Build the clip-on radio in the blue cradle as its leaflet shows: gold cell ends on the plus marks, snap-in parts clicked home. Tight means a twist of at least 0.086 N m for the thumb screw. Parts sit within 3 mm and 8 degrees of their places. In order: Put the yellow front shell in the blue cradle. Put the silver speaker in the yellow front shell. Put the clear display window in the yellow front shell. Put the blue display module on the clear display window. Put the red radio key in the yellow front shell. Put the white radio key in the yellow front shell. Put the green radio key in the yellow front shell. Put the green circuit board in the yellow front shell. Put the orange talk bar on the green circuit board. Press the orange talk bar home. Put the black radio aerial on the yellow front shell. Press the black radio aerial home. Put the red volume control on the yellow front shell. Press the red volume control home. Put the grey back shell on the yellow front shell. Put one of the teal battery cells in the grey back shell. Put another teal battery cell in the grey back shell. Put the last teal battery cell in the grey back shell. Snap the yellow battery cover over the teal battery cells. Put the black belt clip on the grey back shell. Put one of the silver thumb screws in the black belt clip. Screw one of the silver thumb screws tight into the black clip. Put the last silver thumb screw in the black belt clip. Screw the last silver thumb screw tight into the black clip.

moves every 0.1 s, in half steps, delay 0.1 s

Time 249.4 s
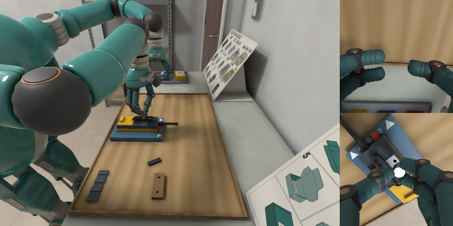C533 R479582378499600500446499416005t500489646i512512647m488511647e463533306 L487582444500600501400500503025t500521629i512480631m488480630e440511500

R499520504
R500516500502498501500
R501510498
hold
hold
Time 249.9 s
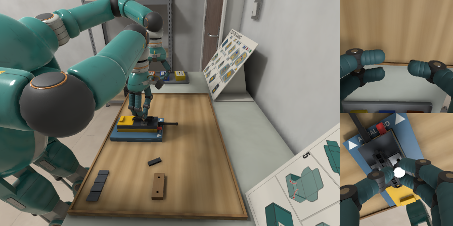C533 R479586380499600500457500410006t500489646i512512646m488511647e463536306 L487582444500600501400500503025t500521629i512480631m488480630e440511500

hold
R500504500
R500508500
R500512500
R501512502e501498502
R501510502
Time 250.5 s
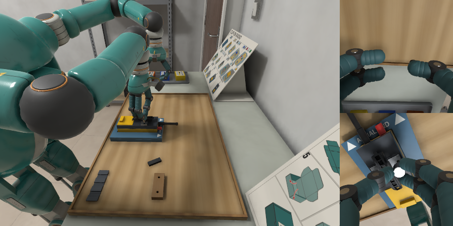C533 R479587380499600500457500410006t500489646i512512646m488511647e463537306 L487582444500600501400500503025t500521629i512480631m488480630e440511500

R500506500498500499500
R501504498
hold
R500500500
hold
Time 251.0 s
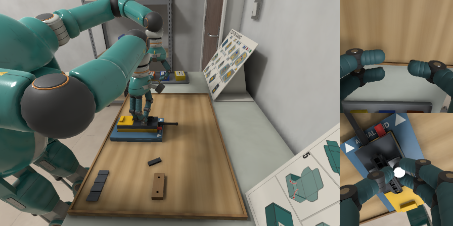C533 R479589380499600499457499410006t500489646i512512646m488511647e463536307 L487582444500600501400500503025t500521629i512480631m488480630e440511500

R500500500500506500500
R500500500500544500500
R501498498500588500500
R501498498500608500500
R501500496500610500500t500506498i500495499m500494498
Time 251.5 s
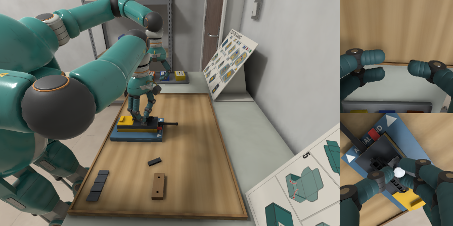C533 R479589380499600500438499422006t500489646i512512646m488511647e463537307 L487582444500600501400500503025t500521629i512480631m488480630e440511500

R501502498500610500500i500495498
R501500498500610500500t500507497i500494498
R501500498500610500500
R499500498500610500500i500495498
R499500498500612500500e499502498
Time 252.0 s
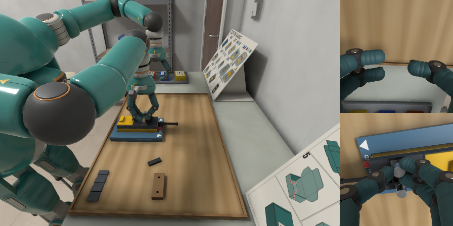C533 R479589379499600500401499512005t500489646i512512646m488511647e463540306 L487582444500600501400500503025t500521629i512480631m488480630e440511500

R499500498500610500500
R499500498500610500500
R498502499500610500500
R498500499500612500500e501494498
R496500499500610500500e501482496
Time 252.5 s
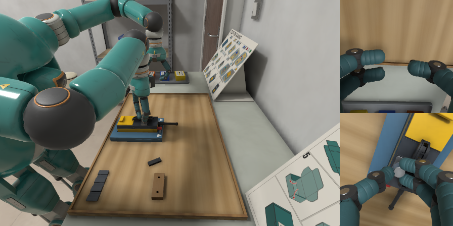C533 R479589378500600500469500595005t500489646i512512646m488511647e463541306 L487582444500600501400500503025t500521629i512480631m488480630e440511500

R496498501500610500500
R498498501502612501500
R498500501502612501500
R499500502500612500500e501504502
R499500502500610500500
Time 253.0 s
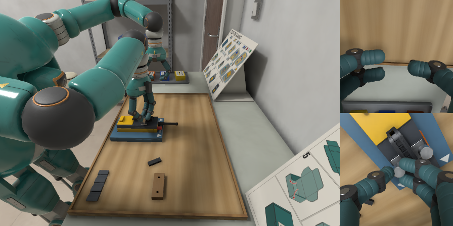C533 R478589378499600500565500576005t500489646i512512646m488511647e462541306 L487582444500600501400500503025t500521629i512480631m488480630e440511500

R499498504500610500500e501500502
R499498504500610500500t500506498i500496499e502482501
R501498502500610500500
R501498502500612500500t500507497i500495498
R501500502500612500500
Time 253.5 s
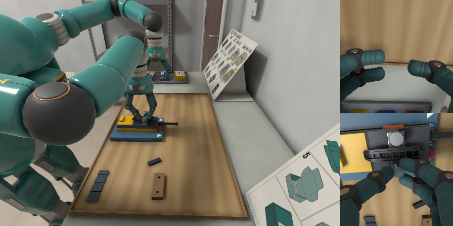C533 R478589379500600500599500484005t500488646i512511646m488510647e463539306 L487582444500600501400500503025t500521629i512480631m488480630e440511500

R501500502502610501500e499504502
R502500501500612500500
R502500501500612500500t500505498i500497499m500496498
R504498501500604500500t500506498
R502498501500564500500t500505498
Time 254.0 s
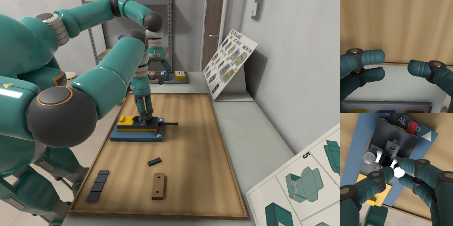C533 R478589380499600500536500407005t500489646i512511646m488510647e463542307 L487582444500600501400500503025t500521629i512480631m488480630e440511500

R500498500500524500500t500506498
Ri500496498m500495498
Rt500507497i500495498
Rt500506498i500496499m500496499
R500496500500498500500t500502499i500499499m500499499
R500492500500492500500t500499500i500501500m500501500
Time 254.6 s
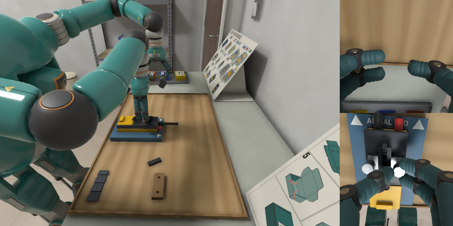C533 R479589380499600500509500400005t500489646i512512646m488511647e463543307 L487582444500600501400500503025t500521629i512480631m488480630e440511500

R498492499500480500500t500498500i500502500m500502500
R498494499501464498500t500497500i500504500m500503500
R498498499500432500500t500494500i500505500m500505500
R499498498500406500500i500503500
R499498498500392500500e502484494
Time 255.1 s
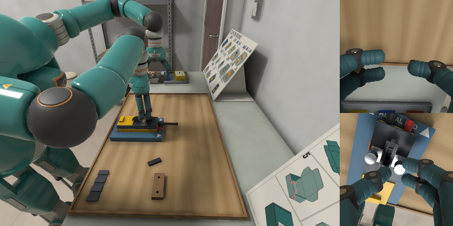C533 R478587380499600500546500411014t500484646i512516646m488515647e463542307 L487582444500600501400500503025t500521629i512480631m488480630e440511500

R498500499500390500500t500499499
R498500499500392500500
R499500498500392500500
R499500496500390500500
R501500498500390500500
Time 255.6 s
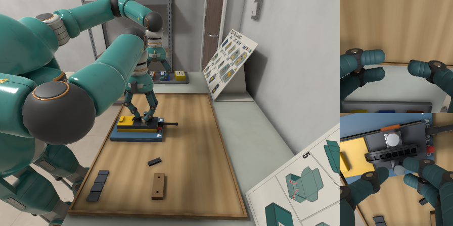C533 R478587379499600500598501482017t500482645i512516646m488516647e463539306 L487582444500600501400500503025t500521629i512480631m488480630e440511500

R501500498500390500500e501488496
R501498498500390500500
R502498499500392500500
R502500499500390500500
R502502499500390500500
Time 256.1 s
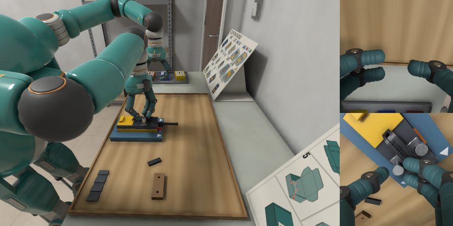C533 R478587378499600500559501580017t500482645i512516646m488517647e463537305 L487582444500600501400500503025t500521629i512480631m488480630e440511500

R502500499500390500500
R502500499500388500500e501490498
R502500501500390500500
R502500501500392500500
R501500502500392500500
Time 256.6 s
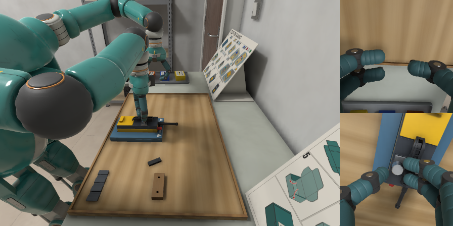C533 R479587378499600500462500592017t500482645i512516646m488517647e463535305 L487582444500600501400500503025t500521629i512480631m488480630e440511500

R501500502500390500500
R501500502500390500500e499490502
R501500502500390500500
R501498502501390498500
R499502502500390500500
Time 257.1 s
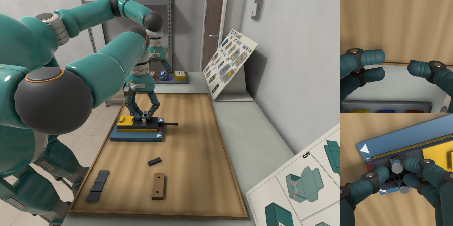C533 R479587379499600500404499526017t500482645i512516646m488517647e463534306 L487582444500600501400500503025t500521629i512480631m488480630e440510500

R499502502500390500500
R499502502500390500500
R499504502500392500500
R499504502500390500500e502494501
R498504501500398500500
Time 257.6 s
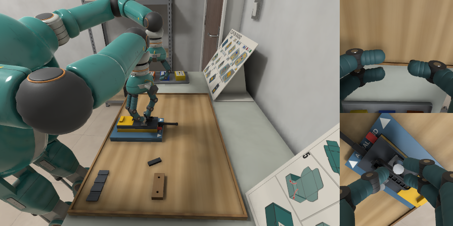C533 R479588379499600500427499432017t500482645i512516646m488517647e463534306 L487582444500600501400500503025t500521629i512480631m488480630e440511500

R498502501500436500500
R499498502500476500500
hold
R500500500
Rt500503500i500496500m500494499
R501504498500504500500t500504500
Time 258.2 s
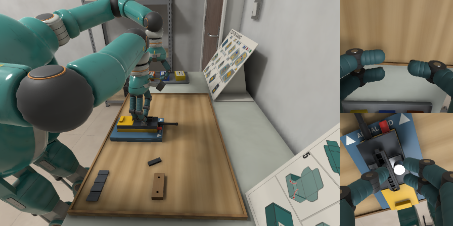C533 R479588380499600499468499405017t500482645i512516646m488517647e464533306 L487582444500600501400500503025t500521629i512480631m488480630e440511500

R501508498500506500500i500495500m500494499
R502506499500508500500t500504500i500498500
R502502501501508498500t500499500i500499500m500501500
R500502500501512498500t500504499i500497499m500497499
R500502500500522500500t500510496i500492497m500492497
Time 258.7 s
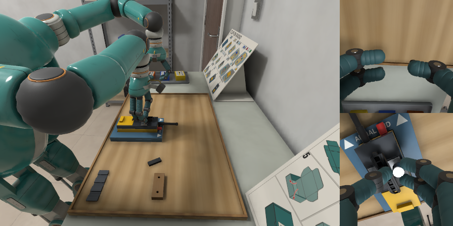C533 R479589379499600500463499407008t500486645i512513647m488511646e463534306 L487582444500600501400500503025t500521629i512480631m488480630e440511500

R502500501500556500500t500514493i500489495m500489495
R502500499500590500500t500509496i500492497m500492497
R502500499502606501500t500509496i500491497m500492497e499500498
R501500498502610501500t500510496m500491497
R501500498500610500500t500511495i500489496m500490496
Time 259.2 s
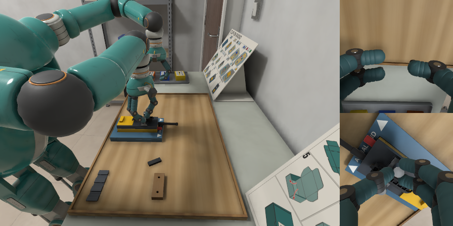C533 R479590379499600500417500445004t500489644i512511646m488509646e463535306 L487582444500600501400500503025t500521629i512480631m488480630e440511500

R501500498499610502500t500510496i500491497m500492497
R501500498499610502500t500512495i500490496m500491497
R499500498500612500500t500510496i500492497m500492497
R499500498500612500500m500493497e499500496
R499500498500610500500t500511495i500491496m500492496
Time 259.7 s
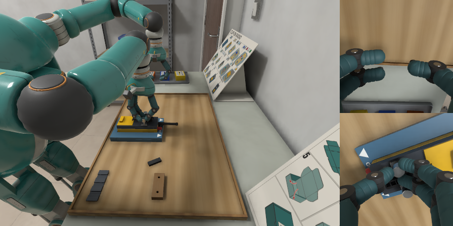C533 R479589379499600500406499533004t500489644i512511646m488509646e463536305 L487582444500600501400500503025t500521629i512480631m488480630e440511500

R497500497500612500500t500513494i500490496m500491496
R496500499500610500500t500515493i500488495m500489495
R496500499500610500500
R496500499500610500500
R498500501500612500500
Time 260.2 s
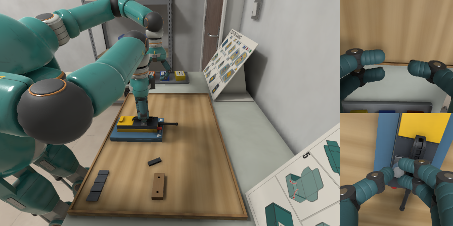C533 R479589378500600500489500599003t500489644i512510646m488509646e463538305 L487582444500600501400500503025t500521629i512480631m488480630e440511500

R498500501500610500500e500502500
R498500501502610501500
R498500501502610501500t500512494i500490496m500491496
R497500503500610500500t500509496i500492497m500492497
R499500504500612500500t500510496
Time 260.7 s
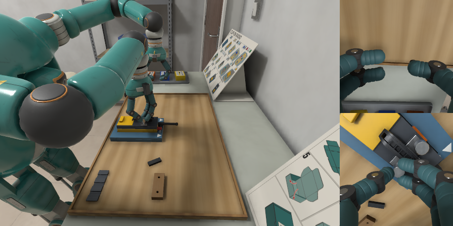C533 R478589378499600500579500561003t500489644i512510646m488509646e463540305 L487582444500600501400500503025t500521629i512480631m488480630e440511500

R499500504500612500500t500512494i500490496m500490496
R499500502500612500500t500514493i500489495m500489495
R501500502500610500500t500515493m500488495e501504504
R501500502500610500500t500512495i500490496m500490496e502488501
R501500502500612500500t500509496i500493497m500492497e502480499
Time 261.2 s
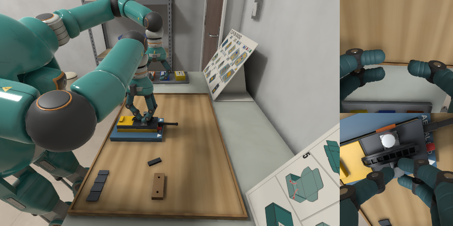C533 R478589379499600500593501464003t500489644i512510646m488509646e463542306 L487582444500600501400500503025t500521629i512480631m488480630e440511500

R503500503500612500500
R503500503500610500500i500492497
R502500501500604500500
R502500501500566500500t500511495i500491496m500491496
Rt500510496i500492497m500492497
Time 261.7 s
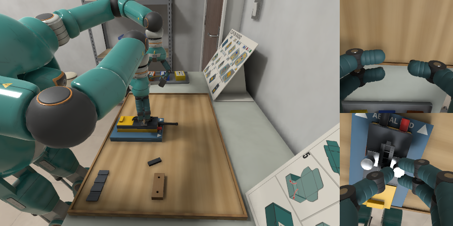C533 R479589379499600500518500402004t500489645i512511646m488509646e463542307 L487582444500600501400500503025t500521629i512480631m488480630e440511500

R500500500500504500500
hold
Rt500507497i500494497m500494497
R500496500500496500500t500502499i500498499m500498499
R500492500500492500500t500499500i500501500m500501500
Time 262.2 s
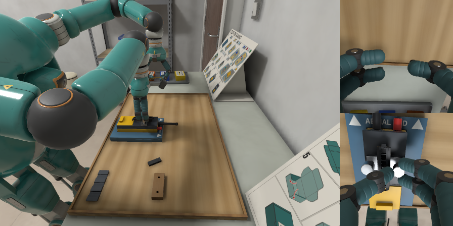C533 R479589379499600500508500400004t500489645i512511646m488509646e463542307 L487582444500600501400500503025t500521629i512480631m488480630e440511500

R500490500500480500500t500498500i500502500m500502500e501486498
R500492500501462498500t500497500i500503500m500504500e501484498
R498496499500432500500i500503500
R496500499500406500500i500503500m500505500
R498498499500394500500t500498500
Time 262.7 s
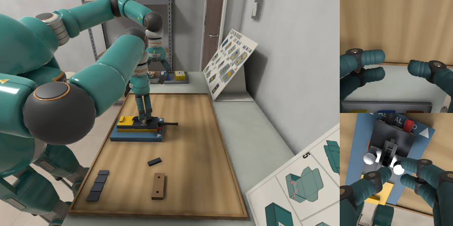C533 R478588379499600500538500408010t500485645i512514646m488512646e463539307 L487582444500600501400500503025t500521629i512480631m488480630e440511500

R498500499500392500500i500502500
R499500498500392500500
R499500496500390500500
R501500496500390500500e502488494
R501500498500390500500
